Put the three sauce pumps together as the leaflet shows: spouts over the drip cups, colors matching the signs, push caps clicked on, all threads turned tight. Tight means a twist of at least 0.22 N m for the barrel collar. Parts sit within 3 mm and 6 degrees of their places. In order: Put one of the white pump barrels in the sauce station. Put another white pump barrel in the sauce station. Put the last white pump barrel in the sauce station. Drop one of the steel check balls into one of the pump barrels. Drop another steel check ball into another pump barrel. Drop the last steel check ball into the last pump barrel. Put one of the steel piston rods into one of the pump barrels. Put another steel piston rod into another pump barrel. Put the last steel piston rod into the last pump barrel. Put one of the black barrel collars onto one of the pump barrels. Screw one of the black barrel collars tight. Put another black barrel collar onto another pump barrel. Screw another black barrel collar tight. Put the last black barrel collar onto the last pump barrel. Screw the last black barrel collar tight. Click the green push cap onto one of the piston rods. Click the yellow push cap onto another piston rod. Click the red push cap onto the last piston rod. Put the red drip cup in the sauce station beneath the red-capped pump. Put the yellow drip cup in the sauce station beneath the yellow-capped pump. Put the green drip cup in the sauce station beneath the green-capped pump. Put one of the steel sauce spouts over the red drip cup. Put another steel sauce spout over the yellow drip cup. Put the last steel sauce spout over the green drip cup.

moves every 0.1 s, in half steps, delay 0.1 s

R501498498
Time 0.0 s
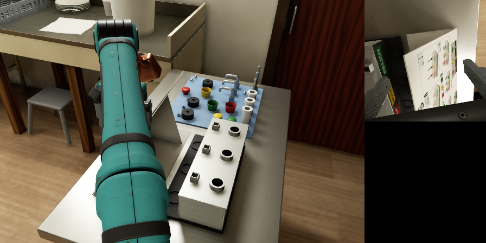C535 R468616407500600500403500522110

E507510
E525535
E548569
E569598
E579613
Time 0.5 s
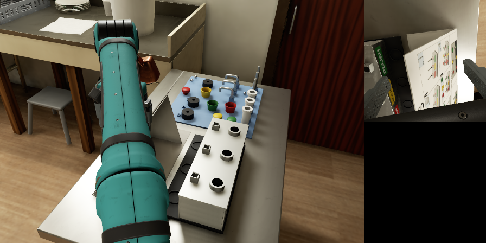C535 R468616407500600500403500522110

E575607
E558583
hold
hold
hold
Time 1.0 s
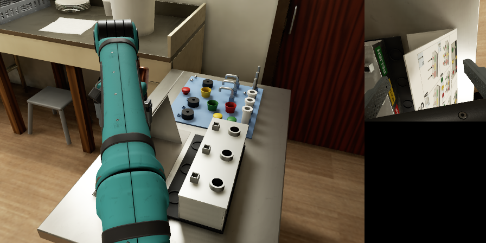C535 R468616407500600500403500522110

hold
hold
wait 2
R503490514500494500460
R508480535500486500460
R516464570500472500460
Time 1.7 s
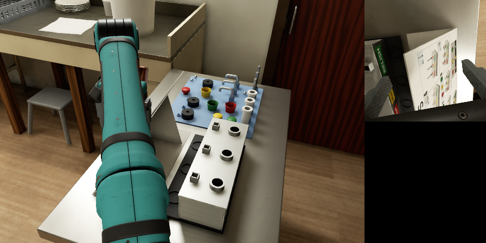C535 R468615409500600500402500519084

R520454592500464500473
R520456590500464500500
R517464569500472500500
R512476538
R506486516502492500500
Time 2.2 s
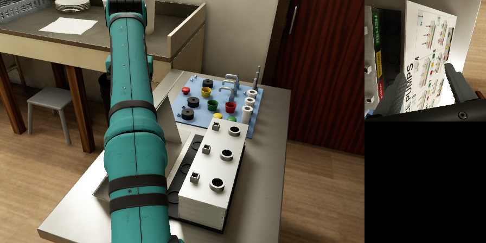C535 R471607425500600500400500498057

R502494502
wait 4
R502496496
hold
hold
R502496496 B500501499
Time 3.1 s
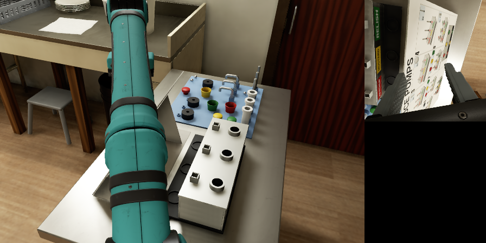C535 R472606426500600500400500497057

B499503497
B497507493
B495511488
B493515484
B491519481
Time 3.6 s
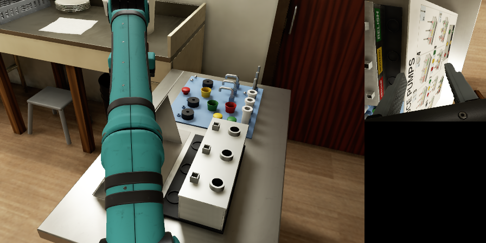C535 R473606425500600500400500500057

B490523477
B489527473
B488530470
B486533466
B485537463
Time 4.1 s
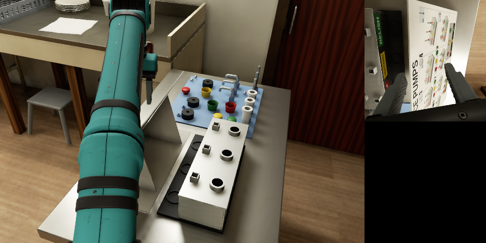C535 R474606424500600500401500510057

B484541459
R500498498 B482544456
B481546453
B480549450
B480553447
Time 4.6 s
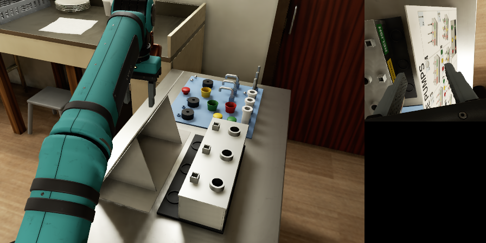C535 R476606422500600500404500527057

B479556444
B478558442
B476559440
B476561438
B476564436
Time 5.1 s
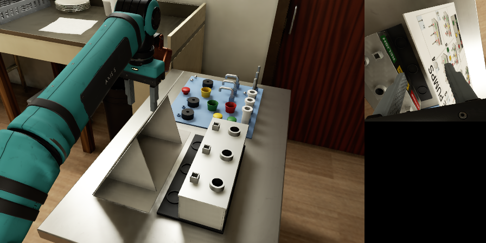C535 R479606418500600500413500550057

B475566434
B474567433
B474568431
B474570430
B474571429
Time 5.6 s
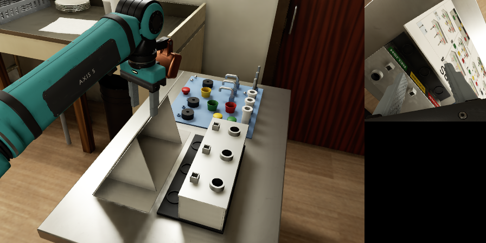C535 R480606414500600500427500568057

B474571429
B473571429
B473572428
B473572428
B473571429
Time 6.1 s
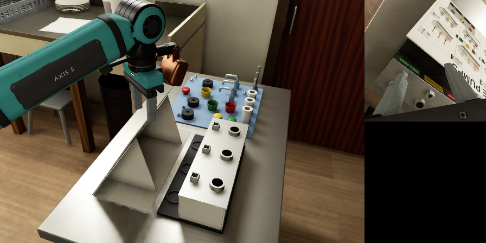C535 R480606408500600500450500587057

B473570429
B474570429
B474570431
B475569432
B475567433
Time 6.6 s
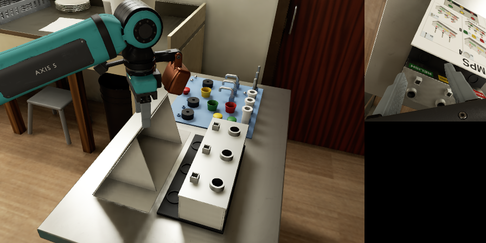C535 R479606404500600500474500597057

B475565434
B476563436
B477561438
B477559441
B477557443
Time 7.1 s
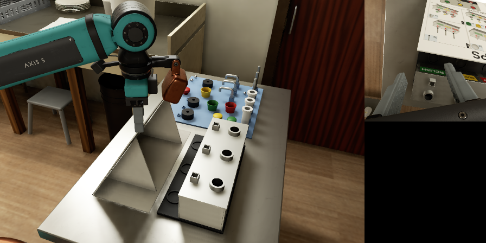C535 R478606400500600500495500600057

B479555445
B480552448
B481549451
B481545454
B483542457
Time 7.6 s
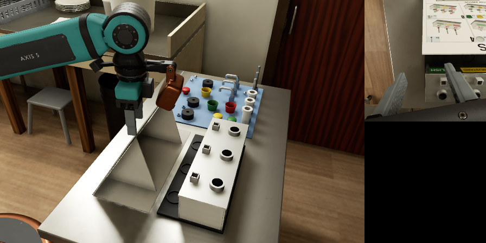C535 R475606397500600500514500599057

B484539460
B485537463
B486533466
B488529470
B490525474
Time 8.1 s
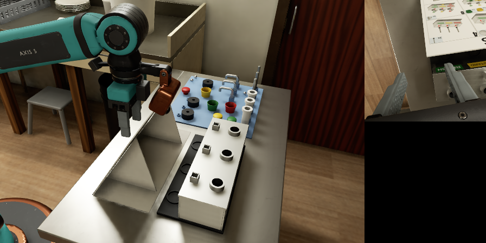C535 R473606395500600500528500596057

B491522478
B492518482
B494514486
B496510490
B497506494
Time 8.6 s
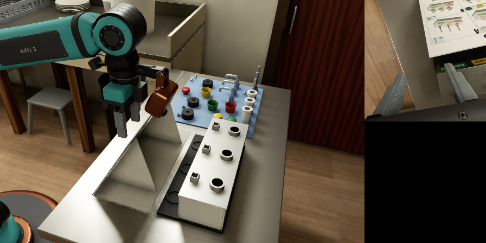C535 R473606395500600500534500594057

B499503497
B499505501
B499513506
B498523510
B498533513
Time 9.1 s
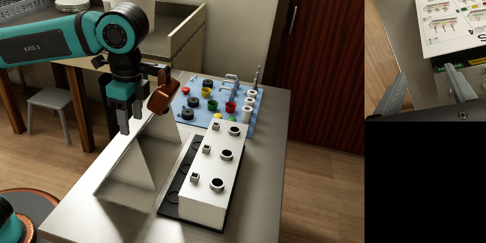C535 R475606401500600500533500595057

B497542516
B496549519
B495555522
B495561525
B494565527
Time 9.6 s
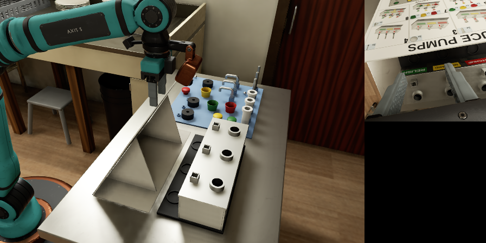C535 R491606438500600500525500597057

B494568527
B494569528
B494569528
B494568527
B494565526
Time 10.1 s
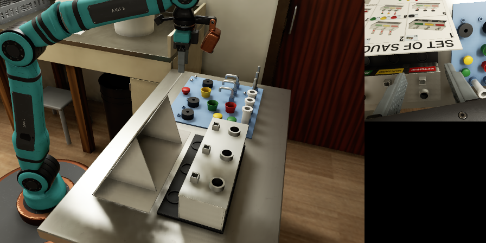C535 R508606489500600500515500599057

B494560525
B495554522
B496548519
B497540516
B498531513
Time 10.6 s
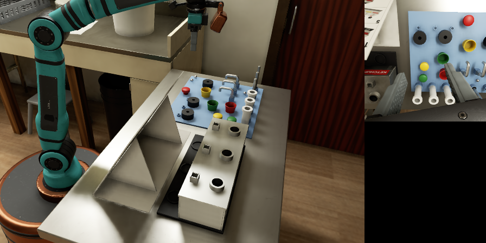C535 R517606529500600500508500600057

B498522509
B499512505
hold
hold
hold
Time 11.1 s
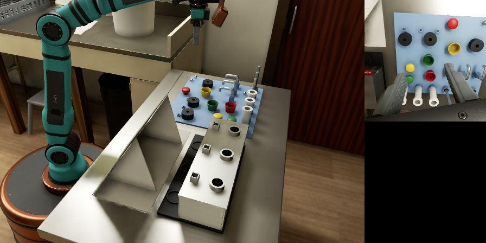C535 R518606537500600500506500600057

hold
hold
hold
R509504489500498500500
R523514479500496500500
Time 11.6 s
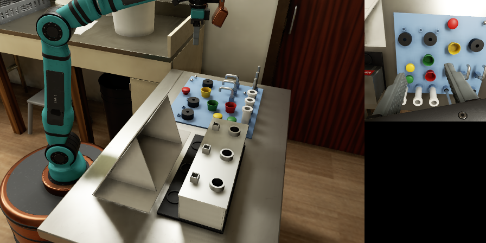C535 R519607537500600500505500600057

R550532459500494500500
R569546445500490500500
R585556433500488500500
R592560428500488500500
R596560425500488500500
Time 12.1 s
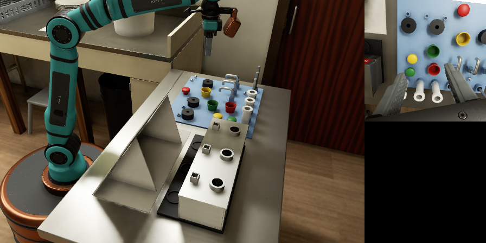C535 R534616526500600500499500600057

R595562423500488498500
R594562423500488498500
R594564424500486498500
R593566426500486500500
R593570428498488500500
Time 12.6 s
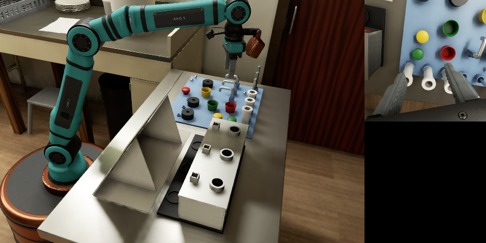C535 R554630511500600501489499599057

R586576433498490500500
R576578441498490498500
R553570455500492498500
R533554473
R514532488
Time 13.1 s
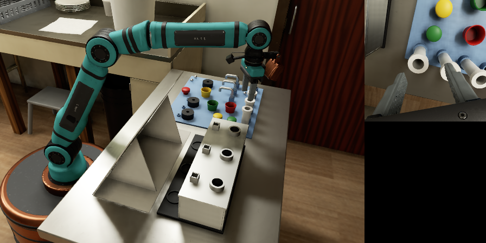C535 R569646499500600500483500598057

R505514495
hold
R496498497500500500500
hold
hold
R497508495
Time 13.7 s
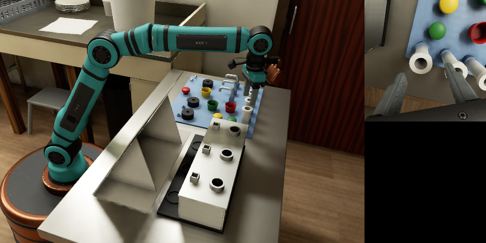C535 R570648499500600500482500598057

R496522491
R496538489
R496544489
R495542493
R497534495
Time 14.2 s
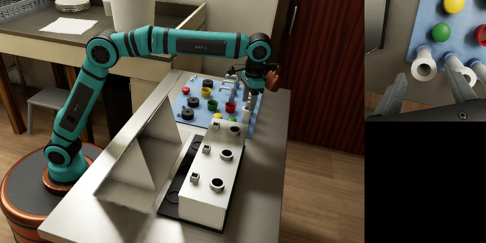C535 R570655497500600500482500598057

R496522499
hold
R498500500
R498498500500500500460
R498498500500500500460
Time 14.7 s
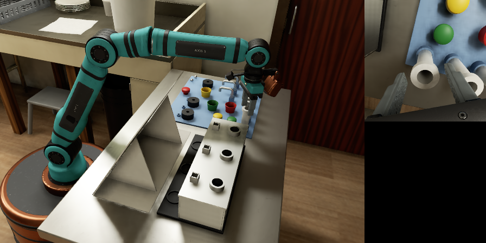C535 R570658497500600500482500598047

R498498500500500500460
R498498500500500500490
R498494500500500500490
R498480500500500500490
R498462500
R498442500
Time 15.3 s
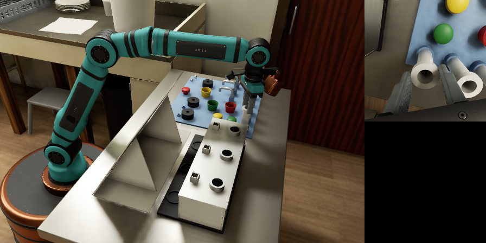C535 R570655497500600500482500598040

R497428495
R491416480500502500500
R485406461500506500500
R477404435500510498500
R471408416500512498500
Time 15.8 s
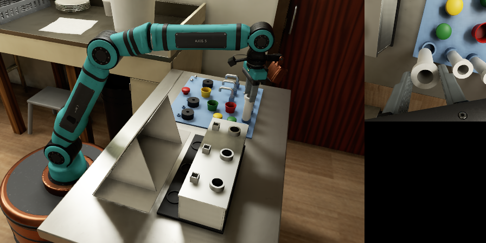C535 R568639491500600500485500599040

R467418400500516498500
R464428392500516498500
R460440385500518500500
R456450380500518500500
R455460377498518500500
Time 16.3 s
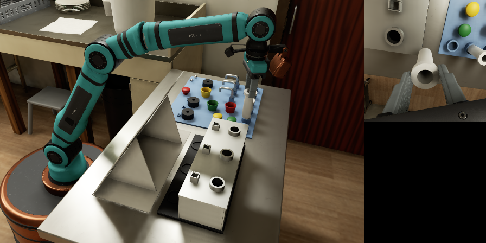C535 R561624469502600501497499600040

R451468377498516500500
R450476378498516500500
R447480377500518500500
R446484376500518500500
R445486376500518500500
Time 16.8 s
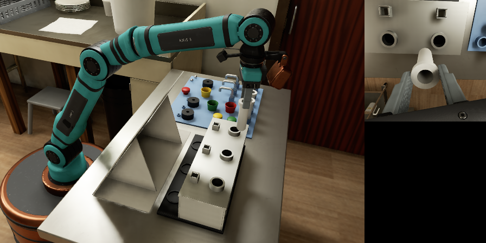C535 R551620442502600501510499599040

R445488377498518502500
R444488378498518502500
R445492379498516502500
R443494380498516502500
R441500382498516502500
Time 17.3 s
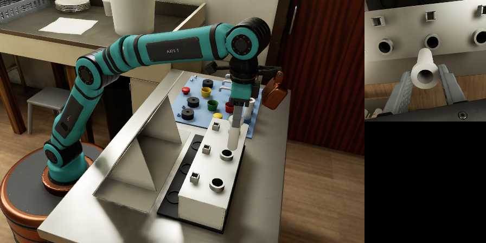C535 R539618416501600500523499597040

R443510386500518502500
R453524405500514500500
R465534429500510500500
R479534460498506501500
R491528484
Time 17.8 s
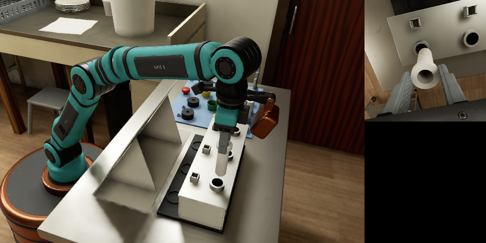C535 R530623396501600501532499595040

R495516497
hold
hold
hold
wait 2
R499496504
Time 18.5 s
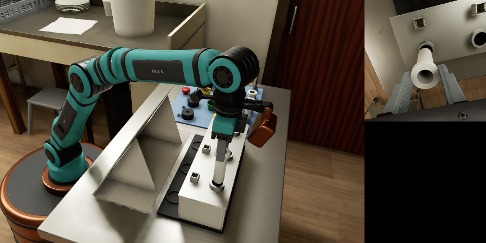C535 R530626396500600500532500595040

R500496506
R501496508
hold
hold
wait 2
R495502504
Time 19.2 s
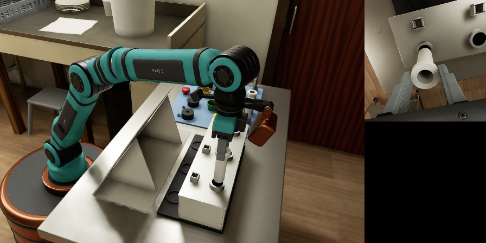C535 R530626396500600500532500595040

R494510506
R496518506
R497526503
R499538503
R499548503
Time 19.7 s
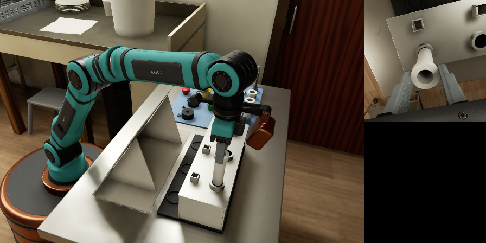C535 R530632397500600500532500595040

R499562503
R499572503
R497578503
R497574503
R497560503
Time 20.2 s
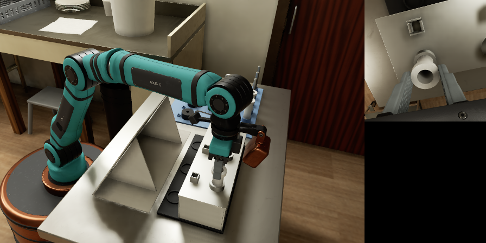C535 R530646397500600500532500595040

R499544503
R499524503
hold
R499500503
hold
